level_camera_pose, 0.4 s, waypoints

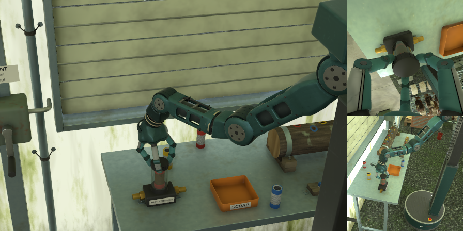R -19 1108 1473, 18 98 -9, 86 -21 -46, 49, tips 0 -33 152, 29 17 152, -28 16 152. Base. Camera 1254, 1 53 85, 100 -2 0
R495777618518598491586479454049t500500500i500500500m500500500 B500500500

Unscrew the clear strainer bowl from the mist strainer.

R495777618522598501598478503034t500541475i450472461m547473461
